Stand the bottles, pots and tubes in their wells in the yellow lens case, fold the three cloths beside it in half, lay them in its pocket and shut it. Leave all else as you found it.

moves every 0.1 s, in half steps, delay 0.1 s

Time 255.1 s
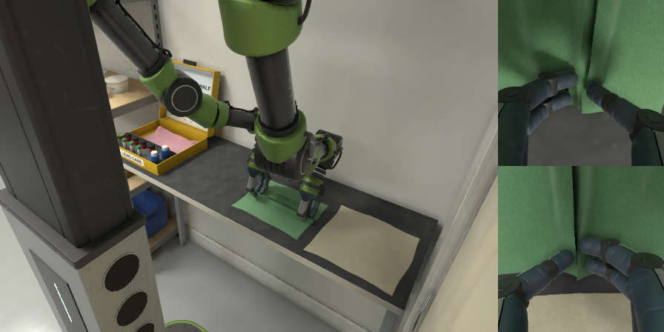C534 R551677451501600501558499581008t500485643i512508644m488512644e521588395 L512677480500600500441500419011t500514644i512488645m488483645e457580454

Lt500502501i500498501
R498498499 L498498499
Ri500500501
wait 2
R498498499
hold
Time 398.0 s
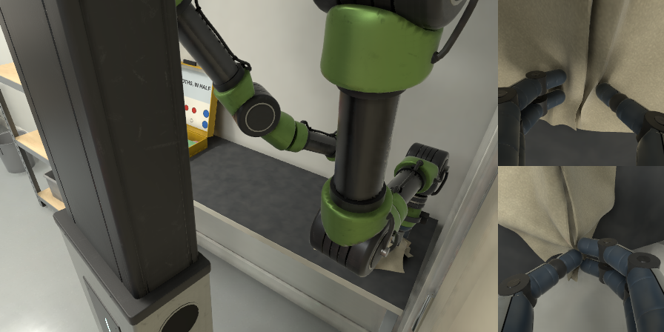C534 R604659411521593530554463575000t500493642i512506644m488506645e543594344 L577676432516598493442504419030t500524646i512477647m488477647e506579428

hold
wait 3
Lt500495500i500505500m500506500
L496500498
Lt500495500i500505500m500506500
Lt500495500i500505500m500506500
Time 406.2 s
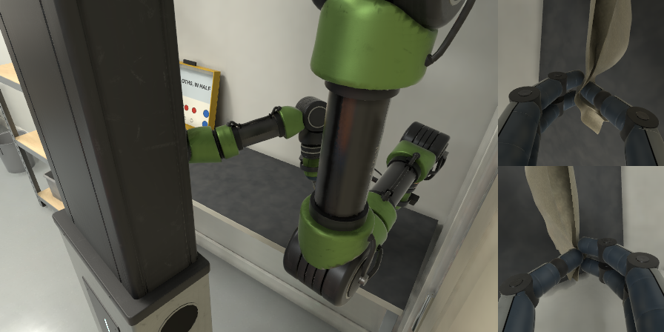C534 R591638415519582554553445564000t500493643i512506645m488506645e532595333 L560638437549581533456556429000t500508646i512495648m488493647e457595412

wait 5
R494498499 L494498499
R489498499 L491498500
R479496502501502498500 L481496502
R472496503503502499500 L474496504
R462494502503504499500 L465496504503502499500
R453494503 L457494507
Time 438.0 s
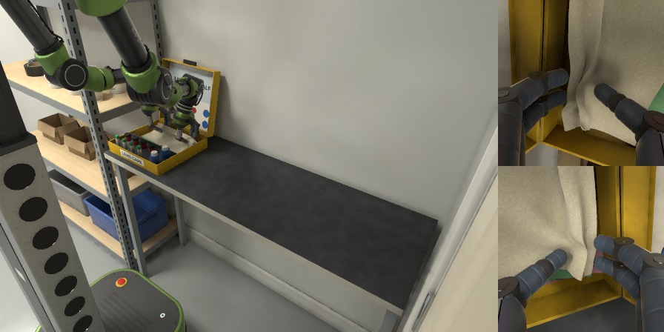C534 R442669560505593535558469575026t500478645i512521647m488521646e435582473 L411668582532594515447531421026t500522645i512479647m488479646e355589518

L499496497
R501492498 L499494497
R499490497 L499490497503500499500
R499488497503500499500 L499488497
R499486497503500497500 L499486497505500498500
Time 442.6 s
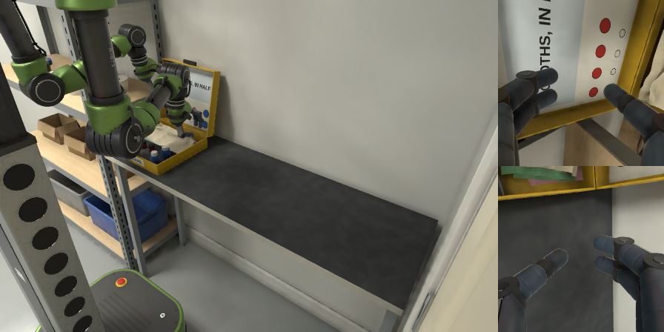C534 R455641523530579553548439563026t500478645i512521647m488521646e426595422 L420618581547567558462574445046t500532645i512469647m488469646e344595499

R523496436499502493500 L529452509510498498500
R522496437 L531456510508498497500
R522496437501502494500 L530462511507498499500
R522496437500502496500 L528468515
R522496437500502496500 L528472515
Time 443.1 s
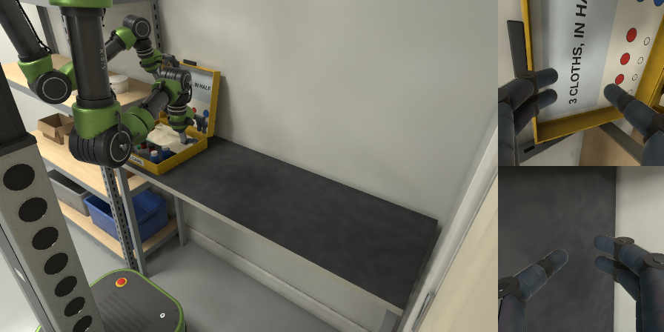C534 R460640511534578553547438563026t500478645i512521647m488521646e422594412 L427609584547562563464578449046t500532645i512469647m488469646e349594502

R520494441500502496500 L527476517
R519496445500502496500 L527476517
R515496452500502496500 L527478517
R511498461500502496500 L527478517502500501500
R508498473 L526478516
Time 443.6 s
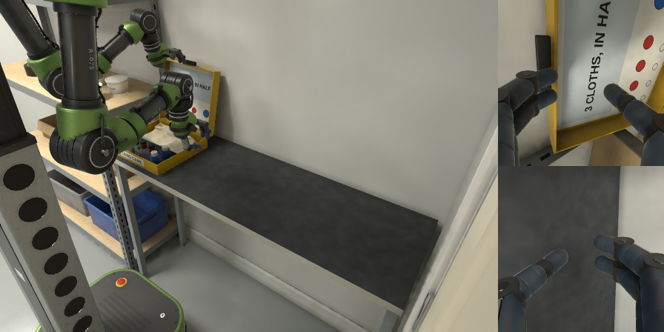C534 R464640500536577552546436562026t500478645i512521647m488521646e417592404 L433605587547562563464579450046t500532645i512469647m488469646e355592507

R506498481 L524480515
R503498488 L520484514
L516486509
L512490508
L507492503
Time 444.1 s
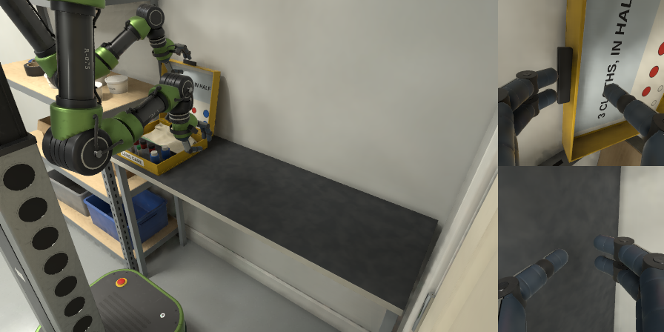C534 R465640497537577552545436562026t500478645i512521647m488521646e415591401 L437601590547562564464579450046t500532645i512469647m488469646e360590511

hold
L500496500
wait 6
R497500501 L497500501
L499500502
L502502505
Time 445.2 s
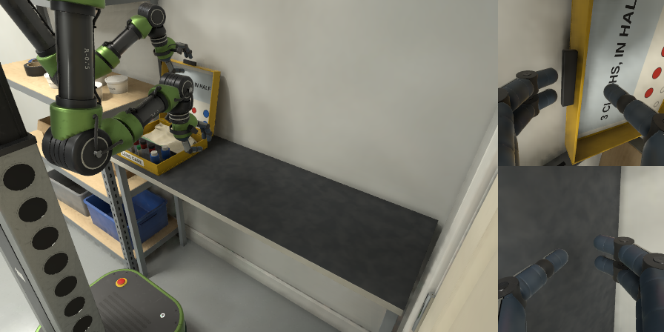C534 R465640497537577552545436562026t500478645i512521647m488521646e415591401 L438601591547562564464579450046t500532645i512469647m488469646e361590512

R498498499 L505502509
L508504512
L509506513
L509508513
L508508512
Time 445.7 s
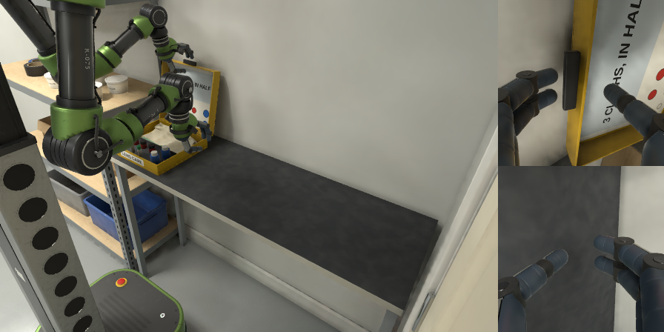C534 R465640497537577552545436562026t500478645i512521647m488521646e415591401 L439602593547561564464579450046t500532645i512469647m488469646e362589513

L507508510
L507508510
L506508507
L502510505
L501510503
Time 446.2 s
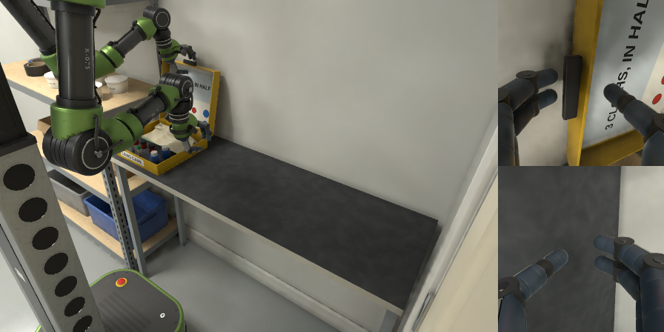C534 R465640497537577552545436562026t500478645i512521647m488521646e415591401 L441604596547562564464579450046t500532645i512469647m488469646e363588515

L500510500
L498510499
L498508499
L498506499
hold
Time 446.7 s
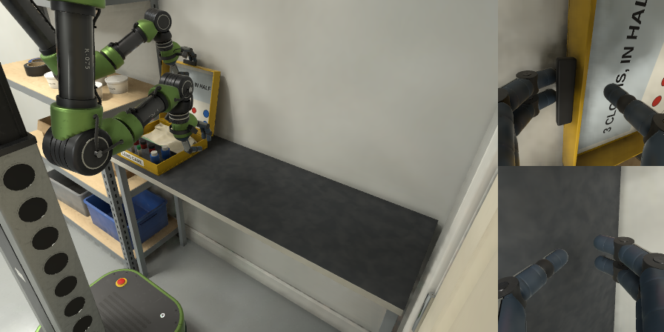C534 R465640497537577552545436562026t500478645i512521647m488521646e415591401 L442606596547562564464579450046t500532645i512469647m488469646e363589515

hold
hold
L499496497t500496500i500504500m500504500
L497492497t500495500i500505500m500510500
L495488496t500495500i500505500m500504500
L494486493t500495500i500505500m500504500
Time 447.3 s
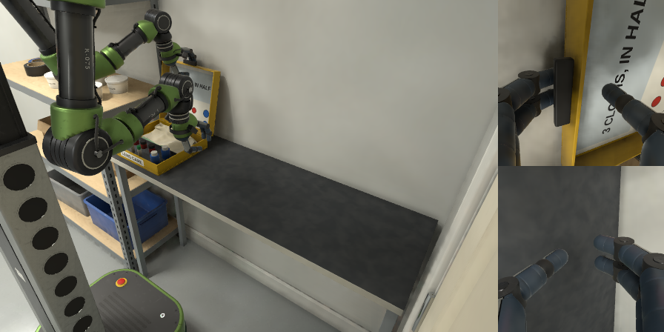C534 R465640497537577552545436562026t500478645i512521647m488521646e415591401 L442606596547562564464579450040t500529645i512472647m488472646e363589515

L492486490t500495500i500505500m500504500
L489486486t500499500i500502500m500502500
L485488480503500499500t500495498i500504498m500505499
L482490476503500497500t500490496i500507497m500508497
L478492470i500507498
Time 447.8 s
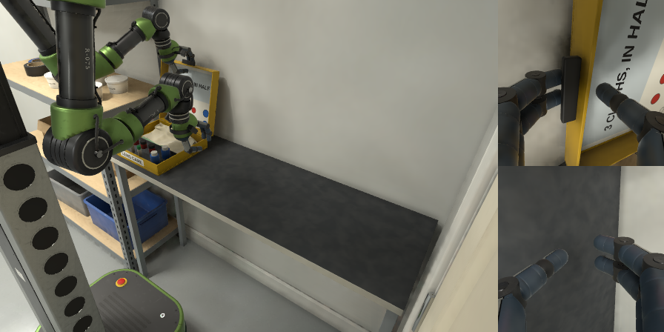C534 R465640497537577552545436562026t500478645i512521647m488521646e415591401 L440604594547561564464579450029t500523645i512477646m488477646e362589514

L476494467503500497500t500492498i500508498m500508498
L474494466505500498500t500507503i500497502m500496502
L474496466505500498500m500494503
L476496467504500495500m500493503
L476496465504500495500t500503501m500498501
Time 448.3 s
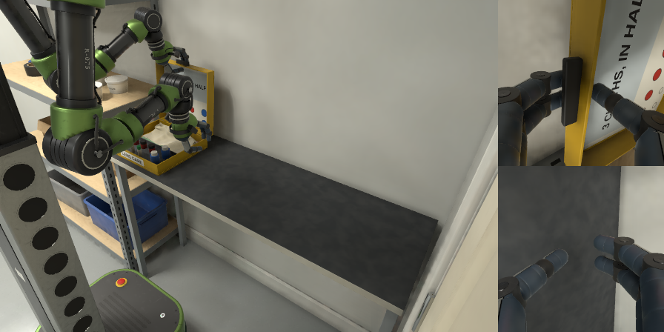C534 R465640497537577552545436562026t500478645i512521647m488521646e415591401 L436602588548559566465581453022t500520644i512481646m488480646e357592508

L475496464i500499500
L475496464503500497500
L474498466503500497500
L474498466503500497500
L474500466503500497500
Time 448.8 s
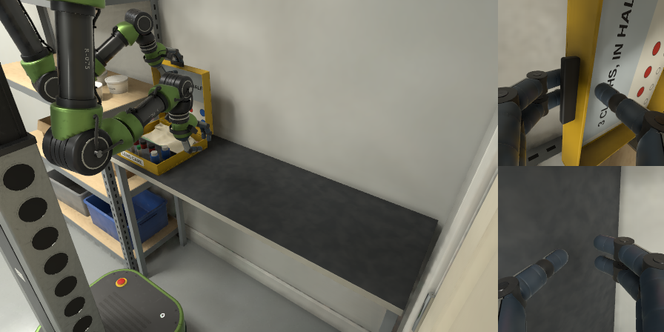C534 R465640497537577552545436562026t500478645i512521647m488521646e415591401 L431602582549556567467583455028t500523645i512478647m488478647e350594502

L475500464
L475500464503500499500
L473500463
L472502465503500499500
L474502466
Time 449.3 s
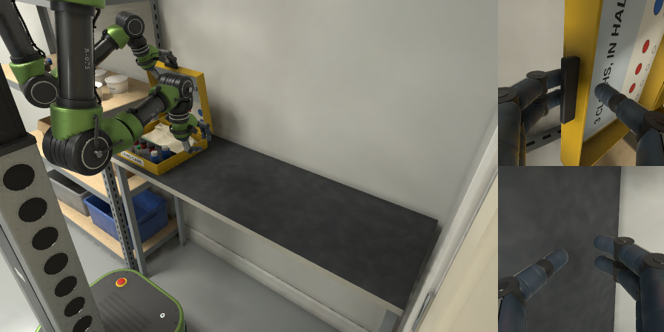C534 R465640497537577552545436562026t500478645i512521647m488521646e415591401 L426602575550554568468584456028t500523645i512478647m488478647e344595496

L474504466
L475506464
L475506464
L474508466
L476506467
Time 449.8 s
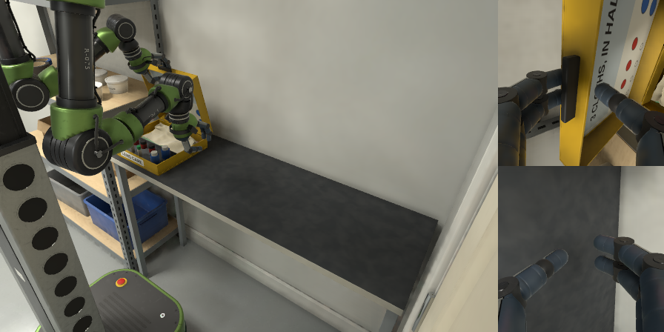C534 R465640497537577552545436562026t500478645i512521647m488521646e415591401 L421603568550553568468585457028t500523645i512478647m488478647e337595491

L477508470
L479506473
L482506476
L485506480
L488506483
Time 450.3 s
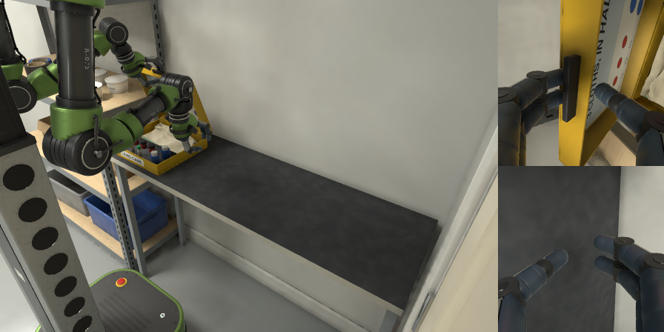C534 R465640497537577552545436562026t500478645i512521647m488521646e415591401 L417605562550553568469585457028t500523645i512478647m488478647e330595486

L491504487
L493502490
hold
hold
hold
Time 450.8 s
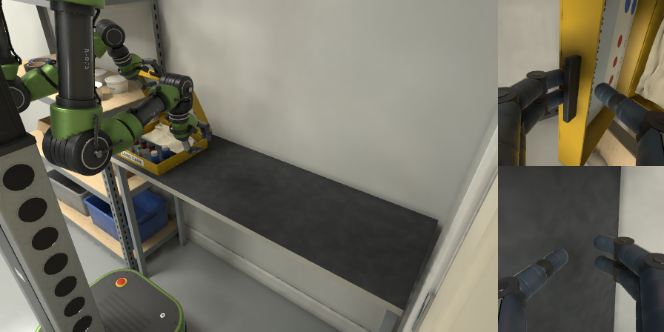C534 R465640497537577552545436562026t500478645i512521647m488521646e415591401 L415606560550553568468585457028t500523645i512478647m488478647e327594484

hold
L497500497
L495500496
L493502490
L491504487
L487506481497500501500
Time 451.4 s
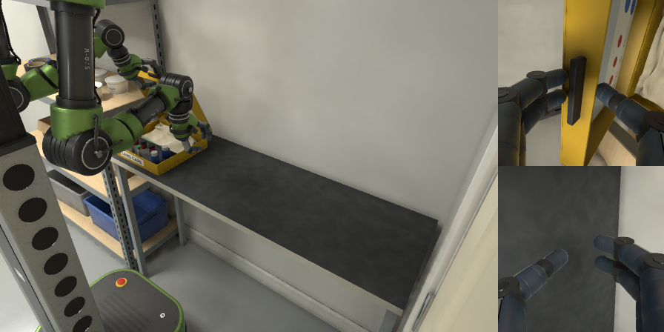C534 R465640497537577552545436562026t500478645i512521647m488521646e415591401 L415606559550553568468585457028t500523645i512478647m488478647e327594484

L482508476497500503500
L479510473496500505500
L478512472496500505500
L478512470495500502500
L478514470495500502500
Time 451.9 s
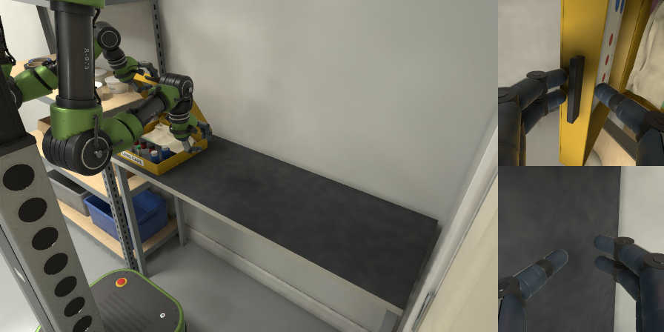C534 R465640497537577552545436562026t500478645i512521647m488521646e415591401 L412608555549556567467583455028t500523645i512478647m488478647e323594482

L478516470495500502500
L478516470497500503500
L478518470497500503500
L478518470497500503500
L478520470
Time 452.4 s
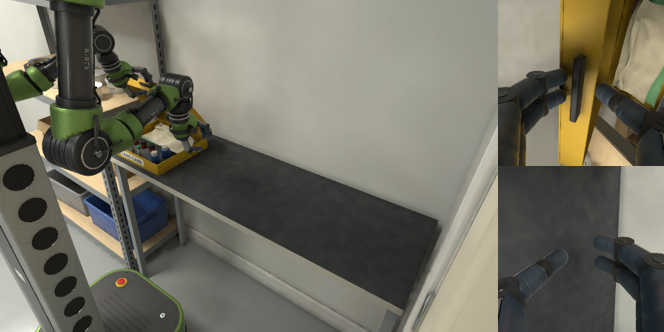C534 R465640497537577552545436562026t500478645i512521647m488521646e415591401 L407611549548559565466581453028t500523645i512478647m488478647e317592479

L479520473497500503500
L479520473
L481520474
L481522474497500501500
L481524474497500501500
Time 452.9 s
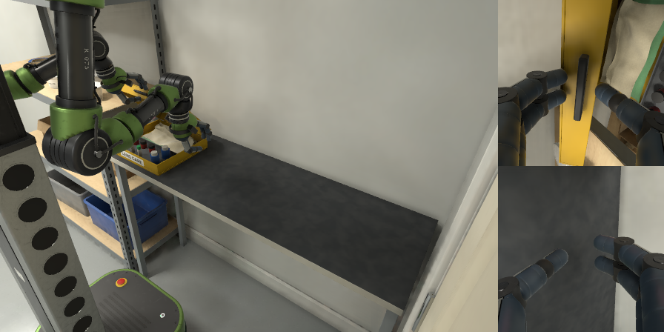C534 R465640497537577552545436562026t500478645i512521647m488521646e415591401 L403615544547561564464580451028t500523645i512478647m488478647e311590477

L480524476497500503500
L484522477
L487518481
L490514484t500499500
L492510490
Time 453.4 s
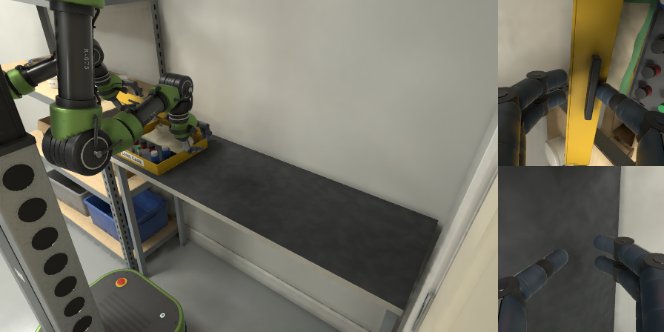C534 R465640497537577552545436562026t500478645i512521647m488521646e415591401 L400620539546562563463578450028t500523645i512478647m488478647e305588475

L494508493497500501500
L495504496
hold
L499500497500500500500
hold
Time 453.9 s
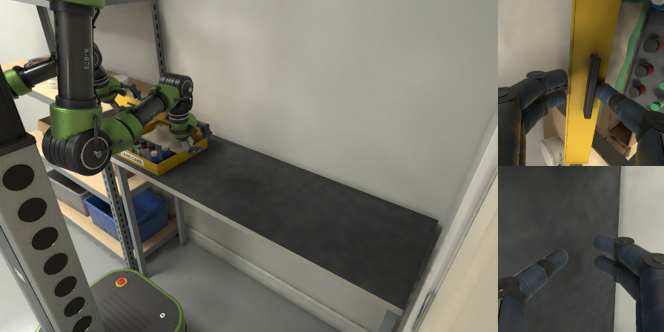C534 R465640497537577552545436562026t500478645i512521647m488521646e415591401 L399622538546563563463577449028t500523645i512478647m488478647e303587475

Lt500499500
hold
L500498500t500504500i500496500m500496499
L502498501t500505500
L502498501503500499500t500505500
L499502497t500503500m500498500
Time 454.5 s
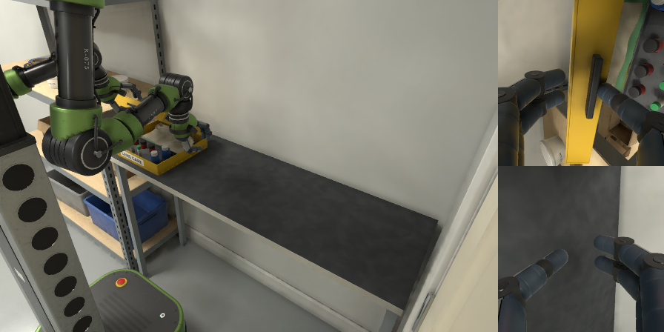C534 R465640497537577552545436562026t500478645i512521647m488521646e415591401 L399622537546563563463578449034t500526646i512476647m488476646e303587475

L495506496503500497500
L493512492503500497500
L492516490506500496500t500499500
L490522484507500494500
L488526483507500494500t500498500
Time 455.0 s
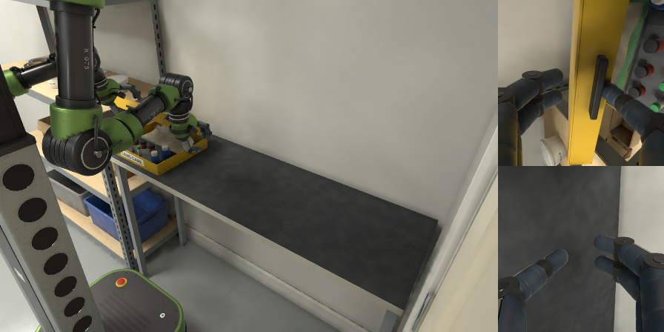C534 R465640497537577552545436562026t500478645i512521647m488521646e415591401 L398623537546561564464579451038t500529646i512474647m488474646e301586475

L487530481508500493500
L487532481510500493500
L487532481510500493500t500498499
L486534483510500493500
L488534483508502493500
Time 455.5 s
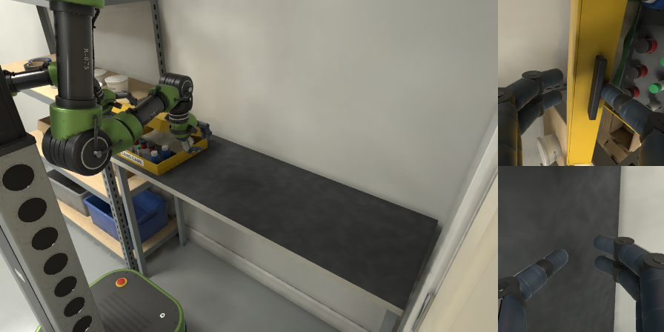C534 R465639497537577552545436562026t500478645i512521647m488521646e415591401 L396629533549555568468584456037t500528646i512474647m488474646e293583477

L488536483508502493500t500499500
L488534483508500493500
L488534483509500495500
L490534484509500495500
L491536487509500495500
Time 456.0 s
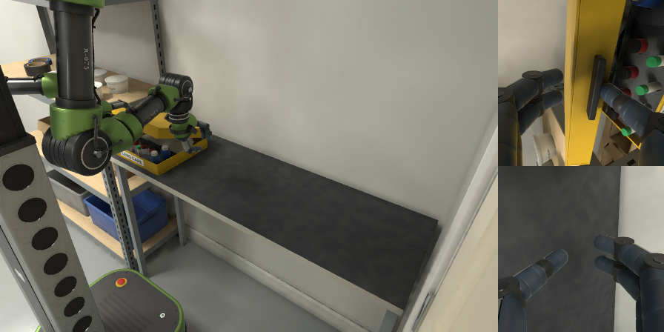C534 R465639497537577552545436562026t500478645i512521647m488521646e415591401 L394636530551548571472588461036t500527645i512474647m488474646e286580481

L491538487507500494500
L491538487507500494500
L492536488507500494500
L492536488507500494500
L493536490507500494500
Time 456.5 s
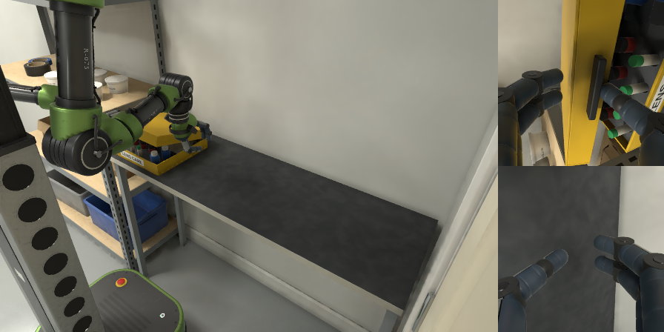C534 R465639497537577552545436562026t500478645i512521647m488521646e415591401 L392643528553542574475591466036t500527645i512474647m488474646e284579488

L493538490506502496500
L495538491506502496500
L495538491506500496500
L495534491507500494500
L496532494
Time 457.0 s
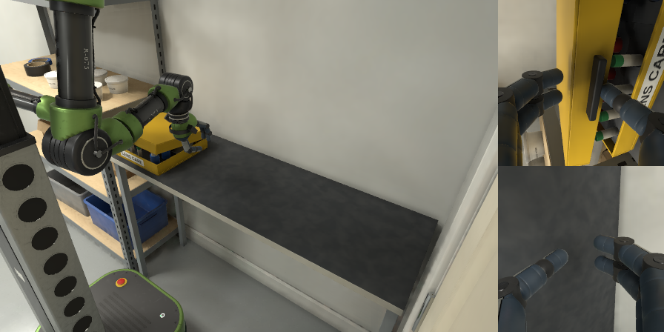C534 R465639497537577552545436562026t500478645i512521647m488521646e415591401 L391651526554537575478593470036t500527645i512474647m488474646e285579495

L496528494504500495500
L498524495503500497500
L499520497503500497500
L499516497
L499510497503500499500
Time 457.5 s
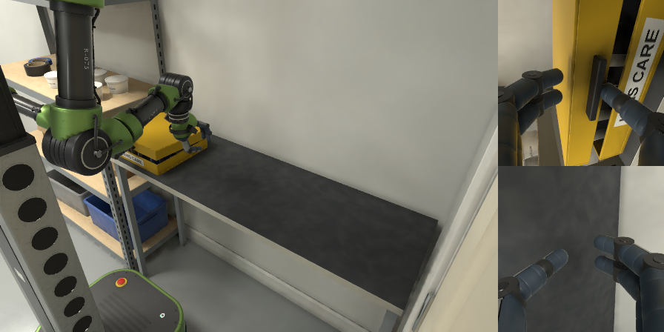C534 R465639497537577552545436562026t500478645i512521647m488521646e415591401 L390657525555533577481594473036t500527645i512474647m488474646e288581499

L499506497
hold
hold
Lt500499501
hold
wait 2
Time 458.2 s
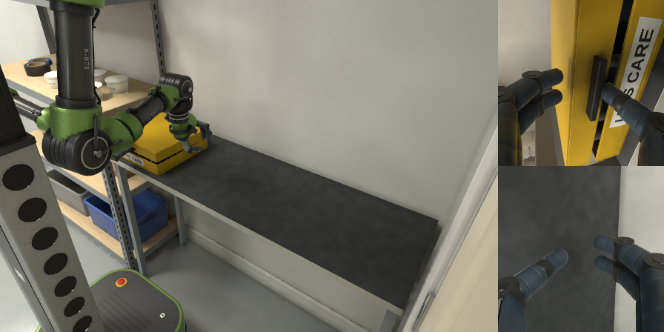C534 R465639497537577552545436562026t500478645i512521647m488521646e415591401 L390658525556532577481595474036t500527646i512474647m488474646e289581500

Lt500499499
hold
L502500501
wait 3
L501500498
L501502498
L501506498
L501508498
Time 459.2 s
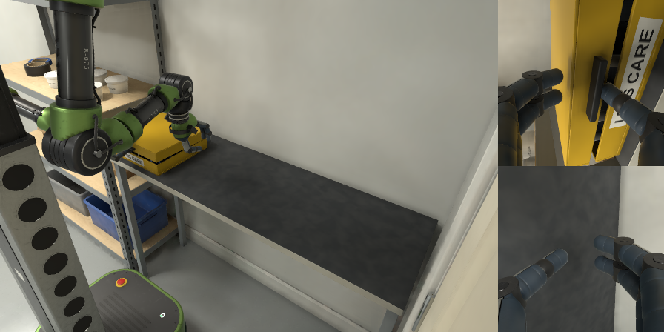C534 R465639497537577552545436562026t500478645i512521647m488521646e415591401 L390658525555532577481595474036t500527646i512474647m488474646e289581500

L501508498
L501508498t500499499
L500508500
L500508500
L500508500t500499500
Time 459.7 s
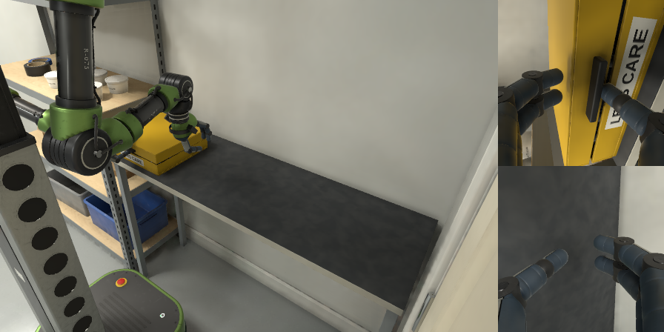C534 R465639497537577552545436562026t500478645i512521647m488521646e415591401 L390660525556532577481595474036t500527645i512474647m488474646e290582500

L499508497
L499508497
L501508498
L500508500
L500508500t500501500
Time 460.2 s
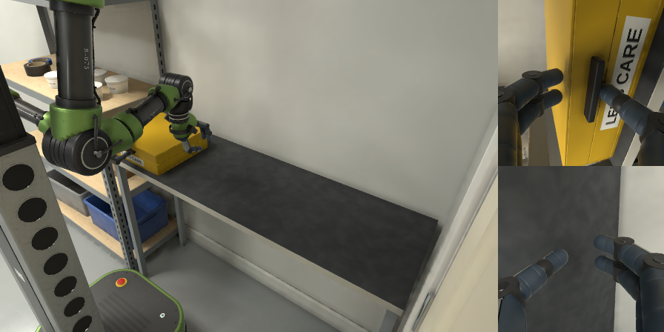C534 R465639497537577552545436562026t500478645i512521647m488521646e415591401 L390662525556532577481595475036t500526645i512474647m488474646e290582500

L498508499
L498508499
hold
L500506500
L501506498
